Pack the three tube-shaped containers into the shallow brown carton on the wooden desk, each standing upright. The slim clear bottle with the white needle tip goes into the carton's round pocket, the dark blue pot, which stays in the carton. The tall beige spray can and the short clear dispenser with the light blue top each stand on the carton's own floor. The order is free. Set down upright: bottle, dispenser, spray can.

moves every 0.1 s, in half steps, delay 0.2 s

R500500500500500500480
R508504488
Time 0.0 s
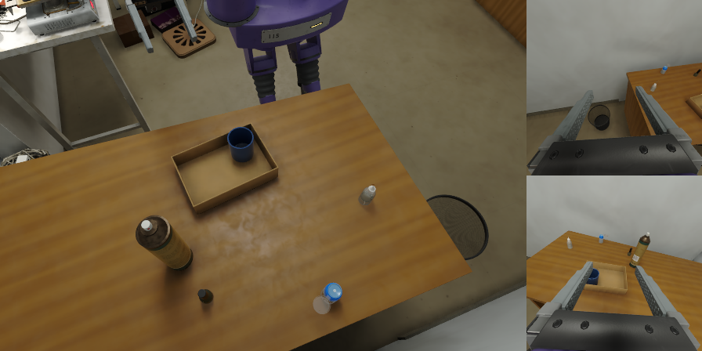C563 R451615383540534415411490455080e497537475 L611584415518547413403494477080e513549526

R521512471502500500500
R536522449506500502500
R549530434508500504500
R557534426512500504500
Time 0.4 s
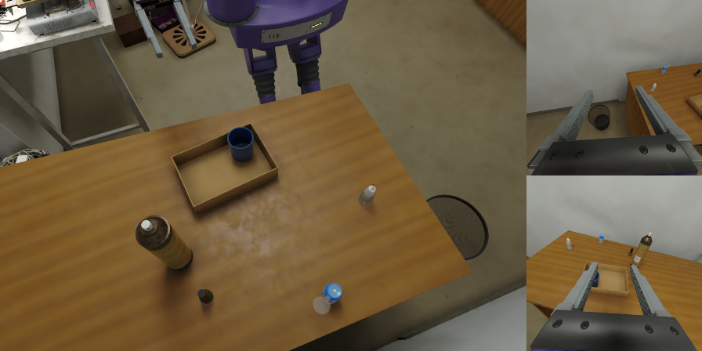C563 R455618377540536416412490454060e494536477 L611584415518547413403494477080e513549526

R559536420514502505500
R559538418516502505500
R559538418516500505500
R562538416516500507500
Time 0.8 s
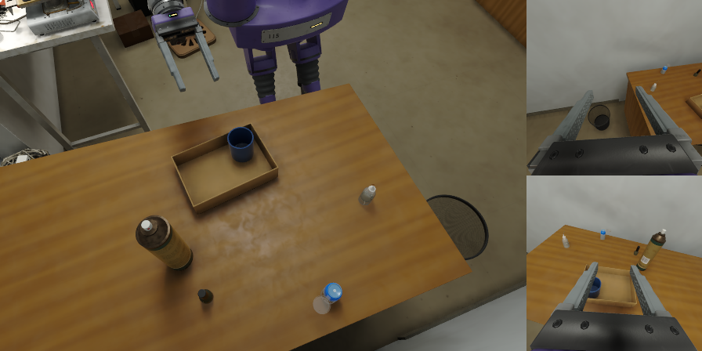C563 R467624362538544419412492454060e487535477 L611584415518547413403494477080e513549526

R562538416516502507500
R561538418516502507500
R561538418516500505500
R559538418516500505500
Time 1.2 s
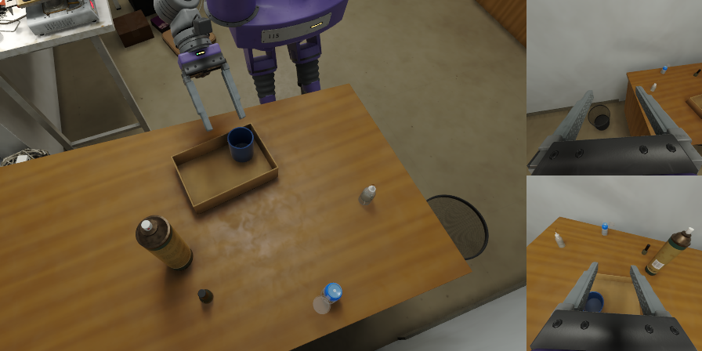C563 R481634342535557425412493454060e478534461 L611584415518547413403494477080e513549526

R559538418518500505500
R561536418518500507500
R561536418516500507500
R559536418516502505500
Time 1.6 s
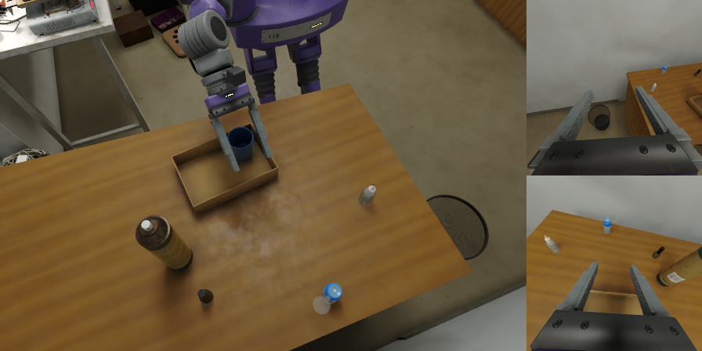C563 R495642324533567433412496453060e478539444 L611584415518547413403494477080e513549526

R559538420516502505500
R561538420516500507500
R561536418516500507500
R559534420514500505500
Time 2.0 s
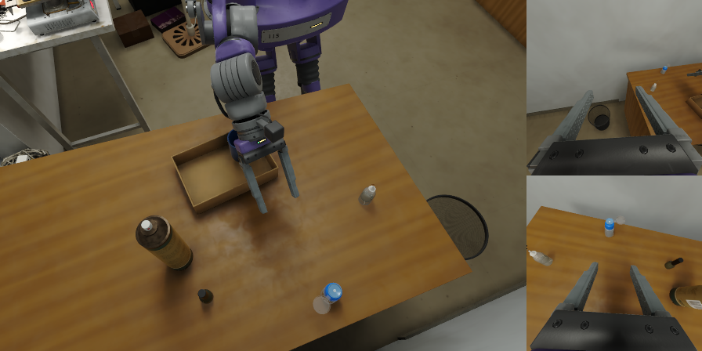C563 R508650306529576442412498453060e482548426 L611584415518547413403494477080e513549526

R555534426514500505500
R549530434510500504500
R544524442506500502500
R534520453504502500500
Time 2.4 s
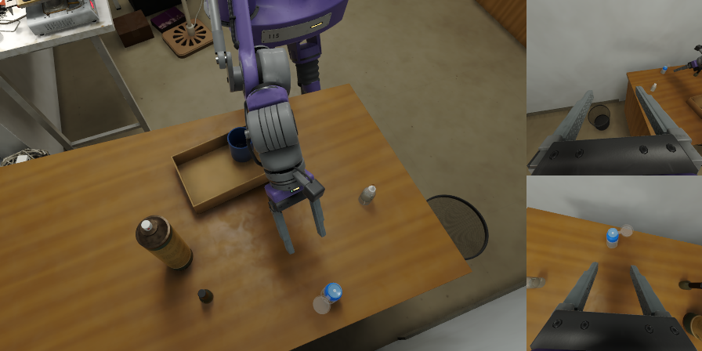C563 R520658289526583450412499453060e487561411 L611584415518547413403494477080e513549526

R525514465502500500500
R515508479500500500500
R506504490
hold
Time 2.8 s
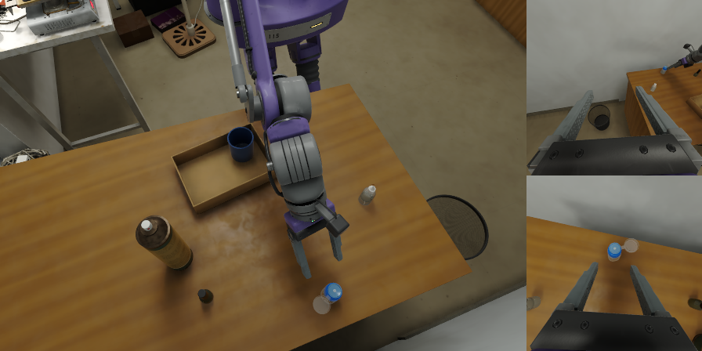C563 R525661282525584452412500453060e490569406 L611584415518547413403494477080e513549526

hold
R500502500
R506520488
R513538477
R513544475
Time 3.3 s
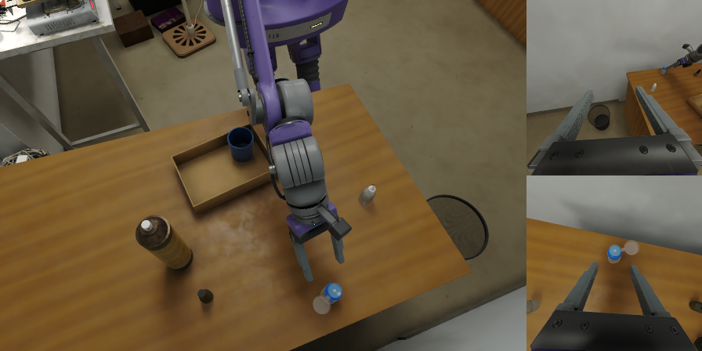C563 R526661281525584452411500454060e490570405 L611584415518547413403494477080e513549526

R513540479
R511532482
R509528484
R509526484
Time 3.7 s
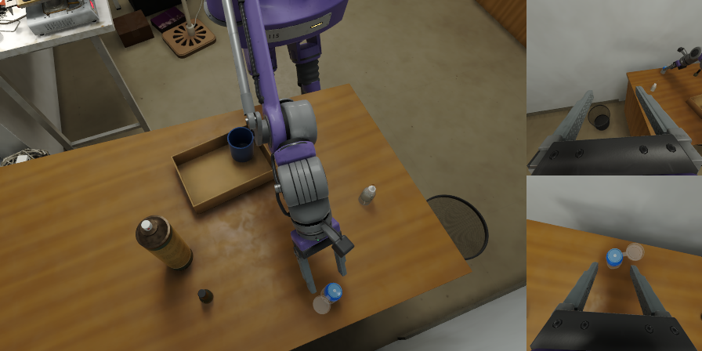C563 R529670276525584452411500454060e492578400 L611584415518547413403494477080e513549526

R509526484
R509526486
R506522488
R504512492
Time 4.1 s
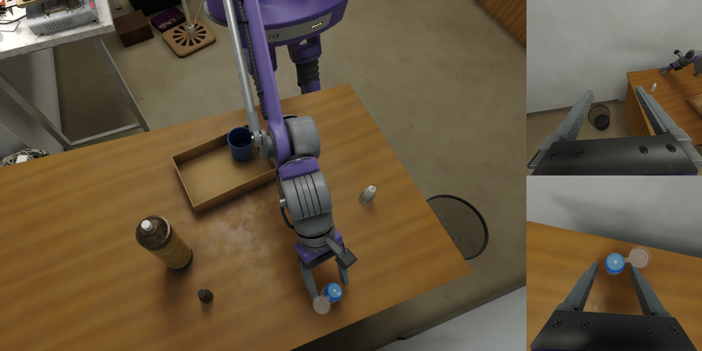C563 R531677272525584452411500453060e493587396 L611584415518547413403494477080e513549526

hold
R500502500
hold
R498500500500500500460
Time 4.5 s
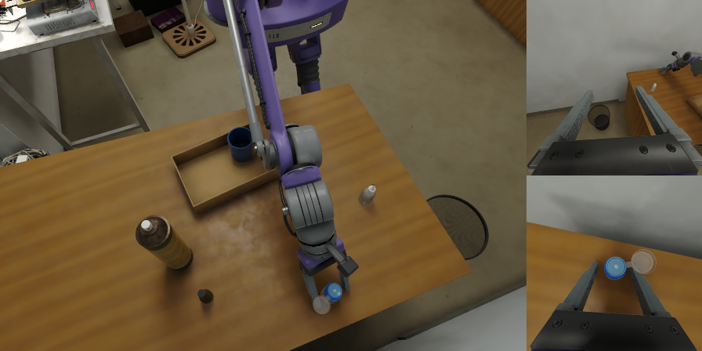C563 R531679271525584452411500454060e493589395 L611584415518547413403494477080e513549526

R500500500500500500460
R500500500500500500460
R500500500500500500460
R500500500500500500463
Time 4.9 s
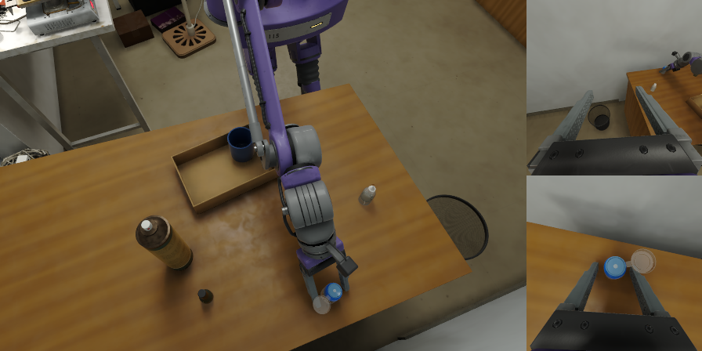C563 R531679271525584452411500454044e493589395 L611584415518547413403494477080e513549526

hold
R500496500
R500478500
R498456502
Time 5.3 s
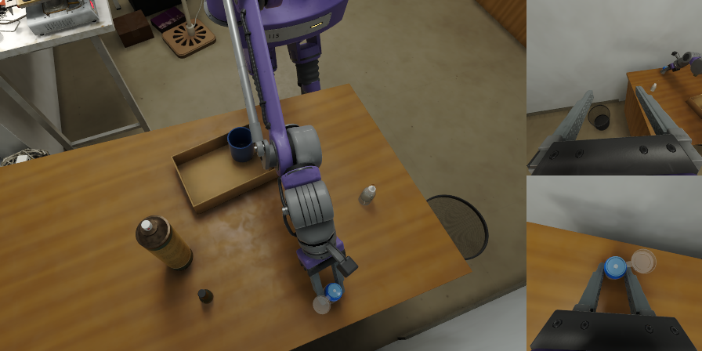C563 R531679271525584452411500454034e493589395 L611584415518547413403494477080e513549526

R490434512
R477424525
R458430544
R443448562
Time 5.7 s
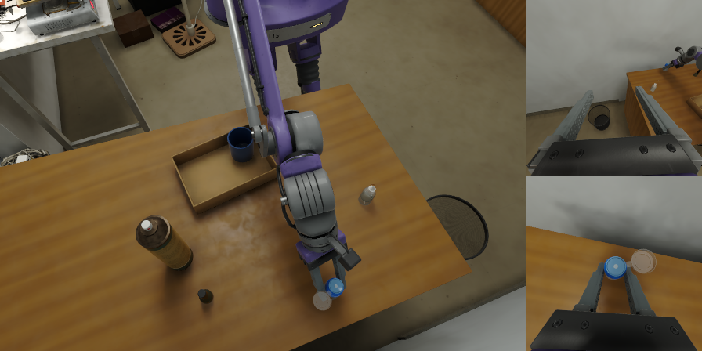C563 R529666273525584452411500454034e492579399 L611584415518547413403494477080e513549526

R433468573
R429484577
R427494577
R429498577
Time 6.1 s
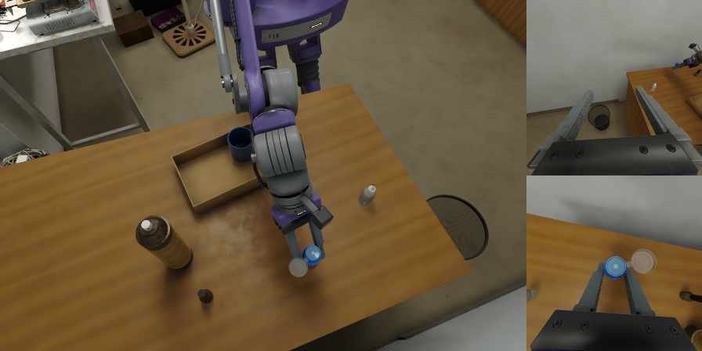C563 R517658287526583451411500454034e487565408 L611584415518547413403494477080e513549526

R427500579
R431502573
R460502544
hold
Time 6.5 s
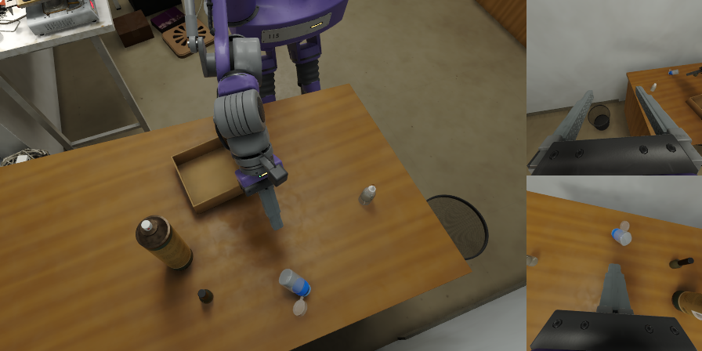C563 R500658305526583451411500454000e480551421 L611584415518547413403494477080e513549526

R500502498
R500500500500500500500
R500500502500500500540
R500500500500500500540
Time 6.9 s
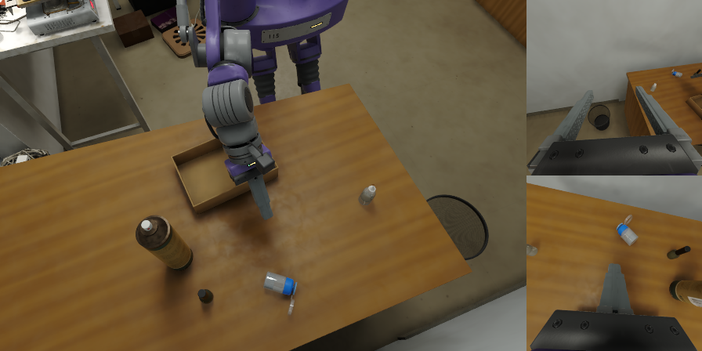C563 R498658307526584451411500453000e480550422 L611584415518547413403494477080e513549526

R500500498500500500540
R500500498500500500540
R500500500500500500537
hold
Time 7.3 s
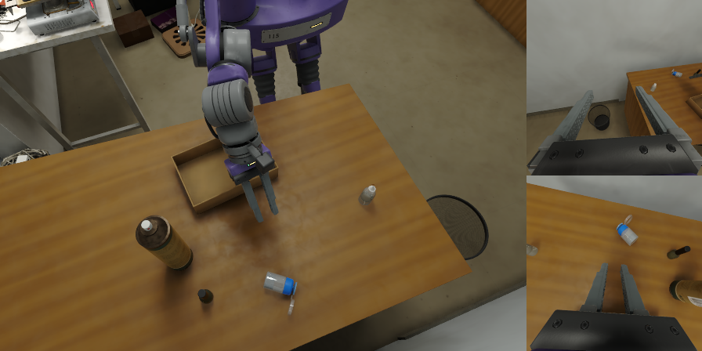C563 R498658307526583451412500453031e480550422 L611584415518547413403494477080e513549526

hold
hold
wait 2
R501506484502492502500
R501512468504482506500
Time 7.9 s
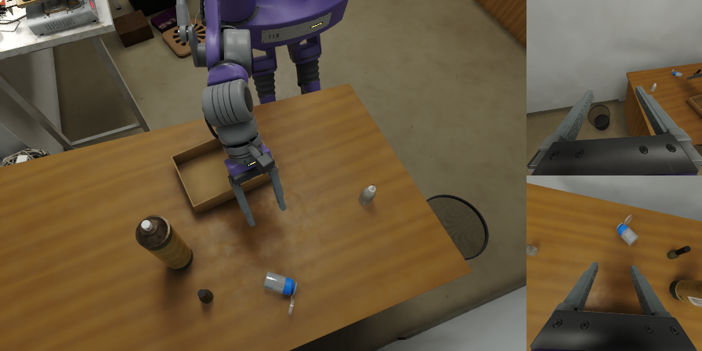C563 R498658307526583451412500453061e480550422 L611584415518547413403494477080e513549526

R502516460506472508500
R502516460508468508500
R502514462508466508500
R502514462506466506500
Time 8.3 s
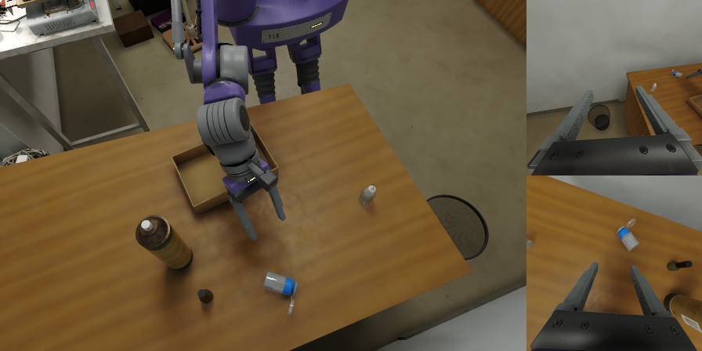C563 R498660301529586458420498440061e479555416 L611584415518547413403494477080e513549526

R500514462506466506500
R500514462506466506500
R502514462504464504500
R502514462504464502500
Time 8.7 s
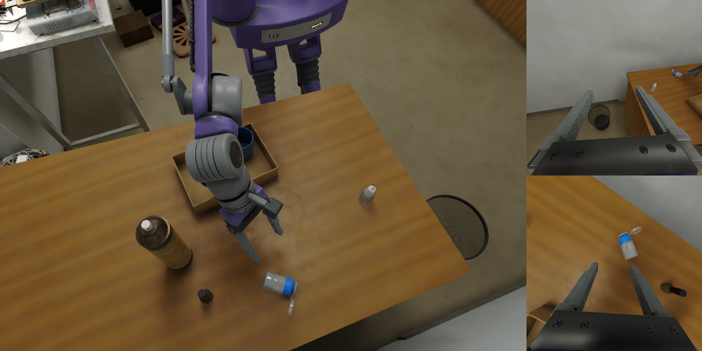C563 R499663292533590471438498422061e478565406 L611584415518547413403494477080e513549526

R502514460504468502500
R502514460504472500500
R501514466502482500500
R499510472500492500500
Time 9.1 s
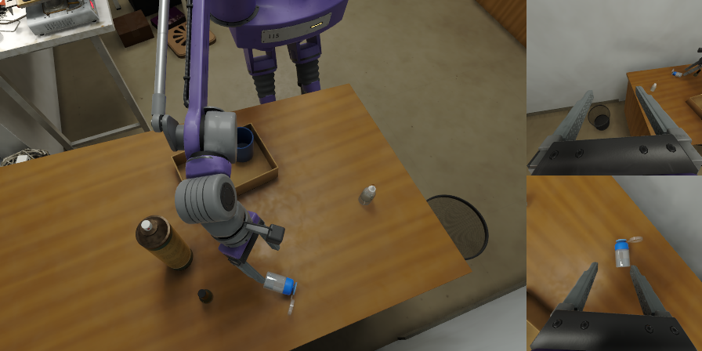C563 R499667283538591485462500407061e476586394 L611584415518547413403494477080e513549526

R501506484
R500502494
hold
hold
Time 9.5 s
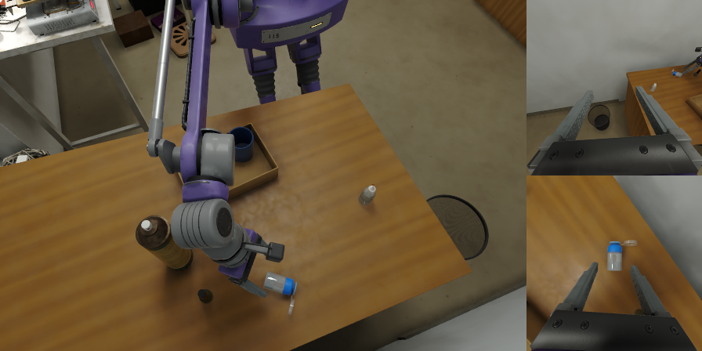C563 R499668279538591486466500406061e475595391 L611584415518547413403494477080e513549526

R506516498
R512532495
R514536493
R514530495
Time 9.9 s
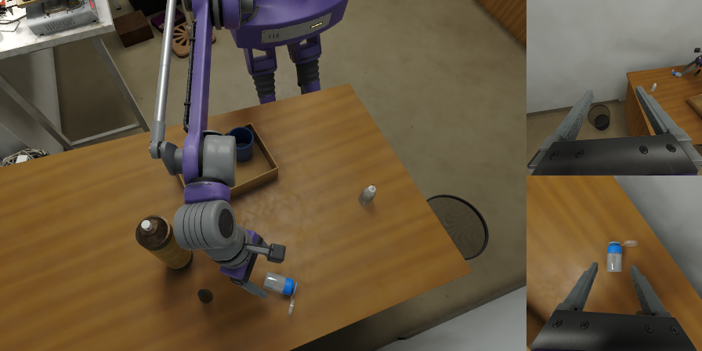C563 R500672278538591486466500406061e476598390 L611584415518547413403494477080e513549526

R512526497
R510524496
R508524496
R508522496
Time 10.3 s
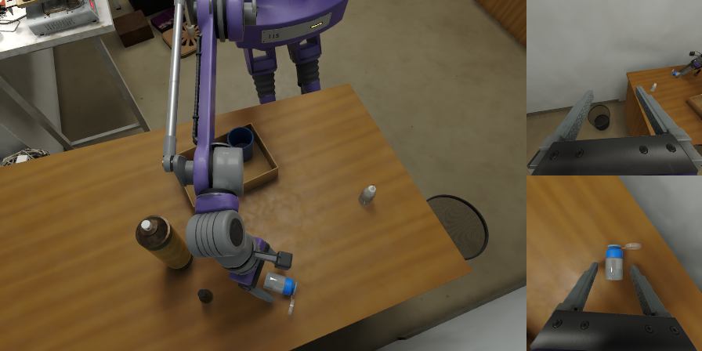C563 R503678277538591486466500406061e477603389 L611584415518547413403494477080e513549526

R506514498
hold
hold
hold
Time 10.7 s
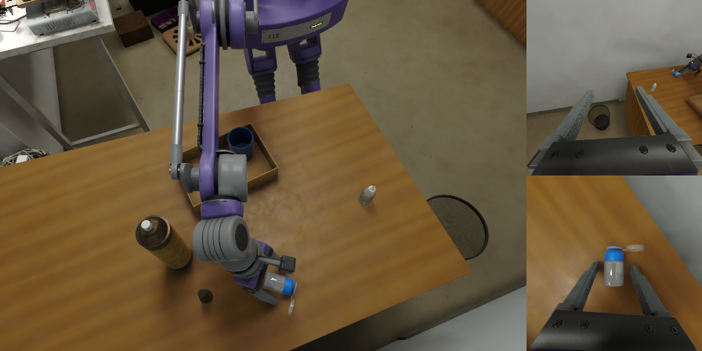C563 R504681277538591486466500406061e477606388 L611584415518547413403494477080e513549526

R500500500500500500460
R500500500500500500460
R500500500500500500460
R500500500500500500460
R500500500500500500462
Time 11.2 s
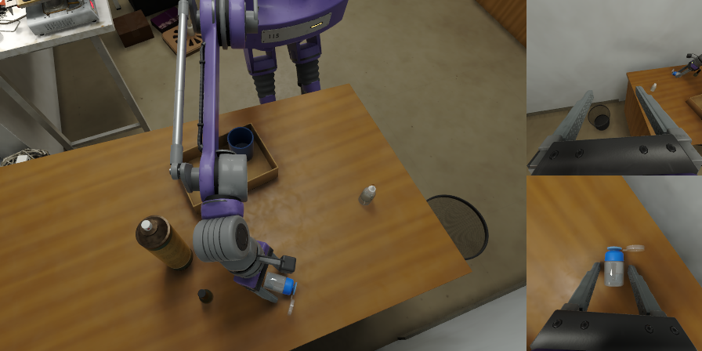C563 R504681277538591486466500406045e478606388 L611584415518547413403494477080e513549526

hold
R500490502
R500470504500498500500
R503464520500490500500
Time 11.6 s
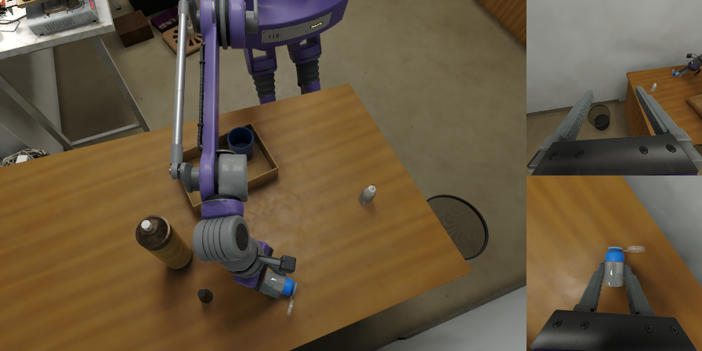C563 R504681277538591486466500406034e478606388 L611584415518547413403494477080e513549526

R506472548500476500500
R509482568500468500500
R509492576500466500500
R509500576502466500500
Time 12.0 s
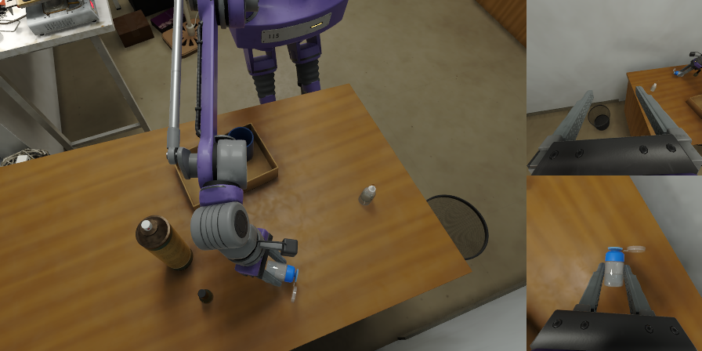C563 R505675284539591490477499403033e478596391 L611584415518547413403494477080e513549526

R509506572502466500500
R508514560502470500500
R504526540502478500500
R503530520502488500500
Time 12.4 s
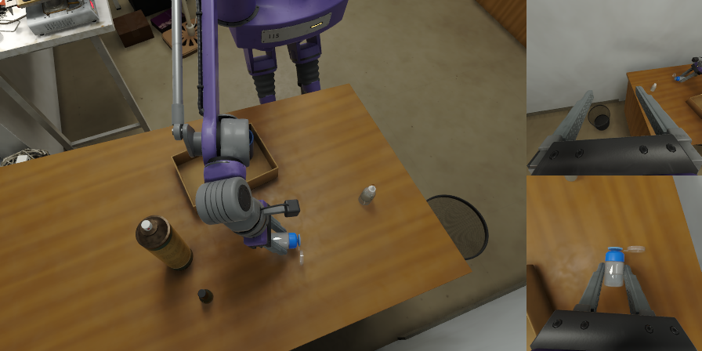C563 R507675300541591500502499400034e479582396 L611584415518547413403494477080e513549526

R502526506
R500516502
hold
R500502500
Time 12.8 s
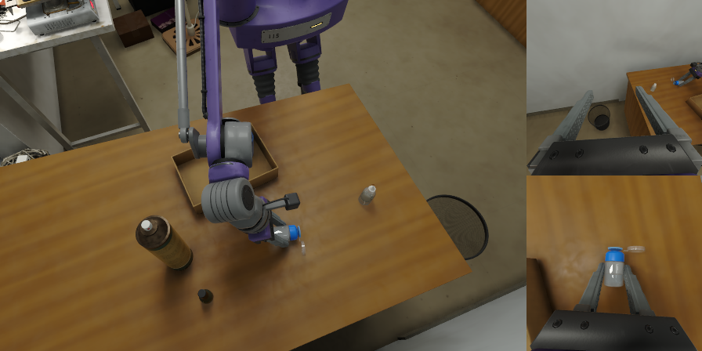C563 R508681304540591504510500400034e479582396 L611584415518547413403494477080e513549526

hold
hold
R500500500
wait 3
R500500500500500500525
hold
hold
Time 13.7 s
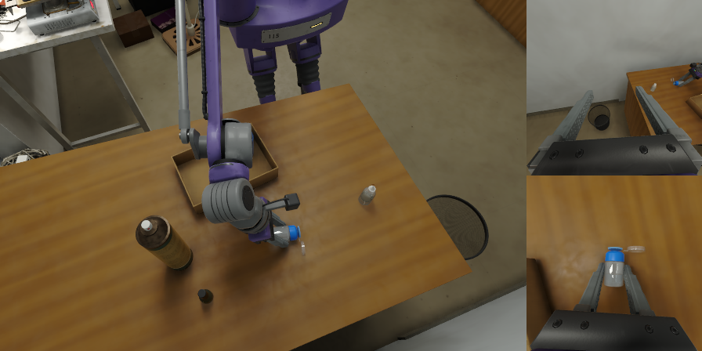C563 R508681304540591504509500400034e479582396 L611584415518547413403494477080e513549526

hold
R500500500500500504500
R498496500497498514500
R498494500497498524500
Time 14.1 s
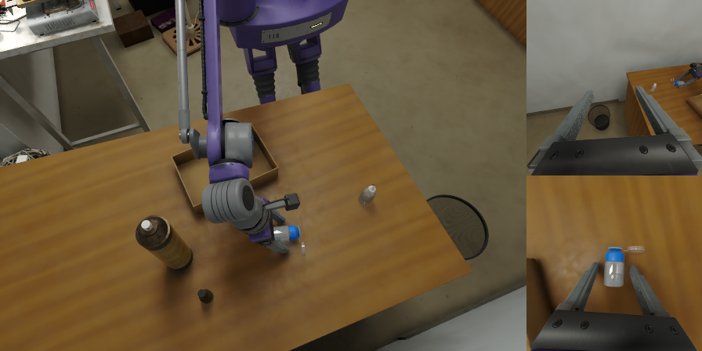C563 R508681304540591504509500400059e479582396 L611584415518547413403494477080e513549526

R498494500497500532500
R498496500497500536500
R496498498496498538500
R496498498494498540500
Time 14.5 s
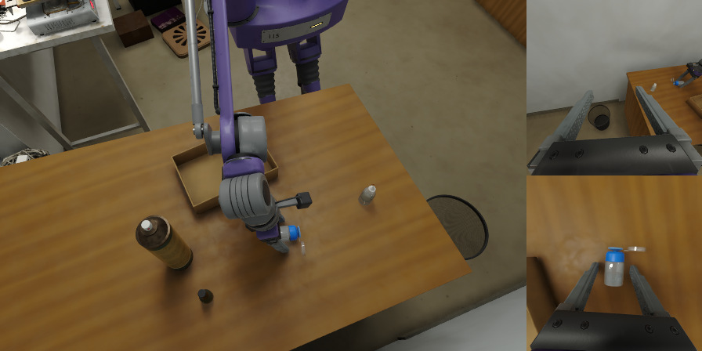C563 R507680304522598502510500400059e485579398 L611584415518547413403494477080e513549526

R496498500494498540500
R496496500494498538500
R496498500496498538500
R496498500496500538500
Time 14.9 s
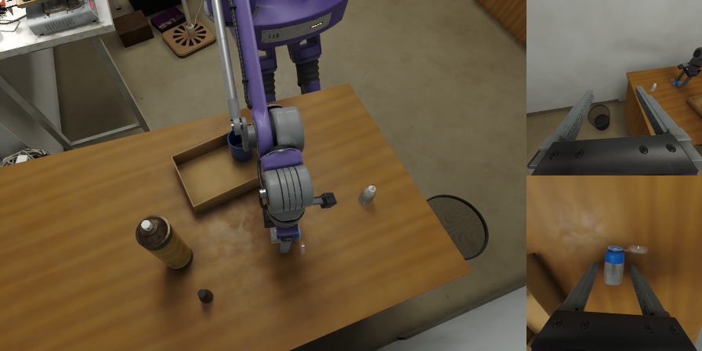C563 R506680304497600500511500401059e490579399 L611584415518547413403494477080e513549526

R498498500494500540500
R498500500494498540500
R498500500494498538500
R498502500494498538500
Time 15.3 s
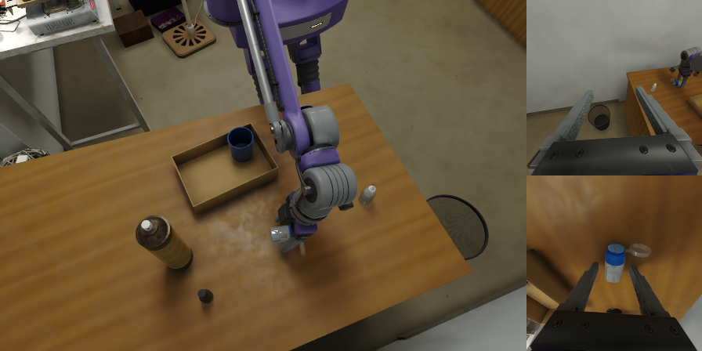C563 R505679304469595496512500401059e497583399 L611584415518547413403494477080e513549526

R498504500494498538500
R498506500497498534500
R498506500497500524500
R498504500497500514500
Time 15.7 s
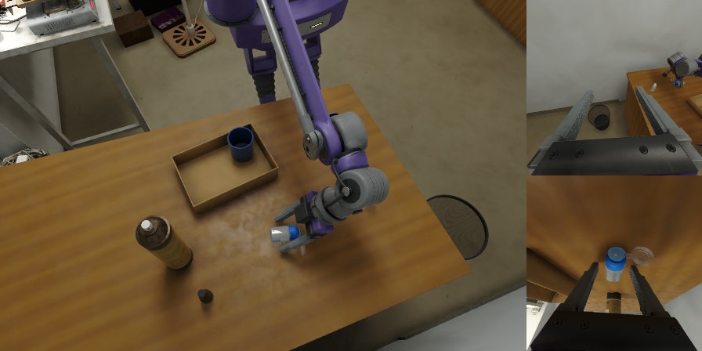C563 R505679304443582492514500401059e504590398 L611584415518547413403494477080e513549526

hold
hold
hold
R500500500500500500460
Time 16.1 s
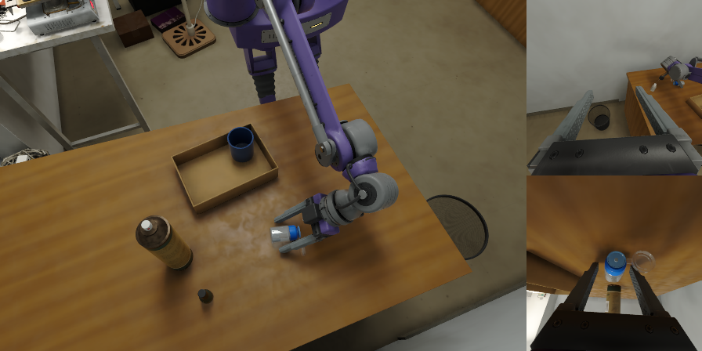C563 R505680304434574490514500401059e507595397 L611584415518547413403494477080e513549526

R500500500500500500460
R500500500500500500460
R500500500500500500460
R500500500500500500490
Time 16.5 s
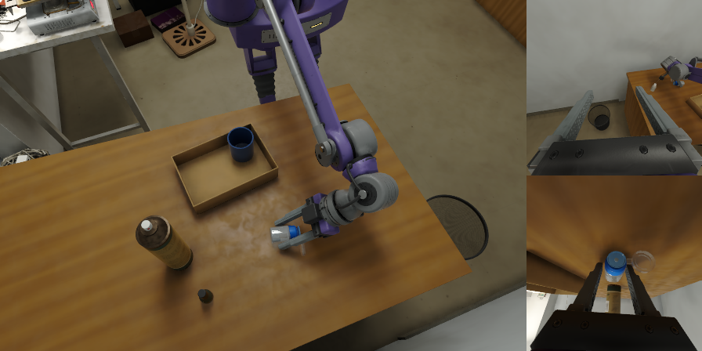C563 R505680304434574491514500401036e507595397 L611584415518547413403494477080e513549526

R500500500500500500490
R500492500500500500490
R500470500
R498450502
R492440510498502498500
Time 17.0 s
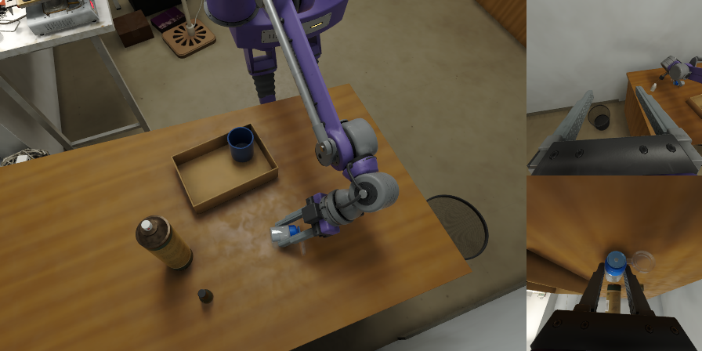C563 R505677304434574491514500401033e507594398 L611584415518547413403494477080e513549526

R485444515492502492500
R481460517485504483500
R479478519479508475500
R479488519477510471500
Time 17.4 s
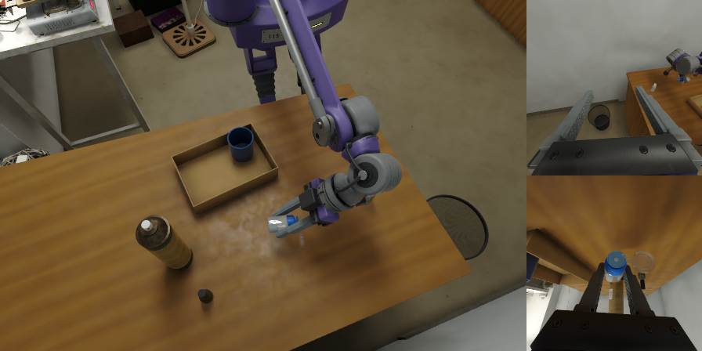C563 R503667306437577488513495401033e505584401 L611584415518547413403494477080e513549526

R481492519477510471500
R483496519479510469500
R483496519479510469500
R481496519481512469500
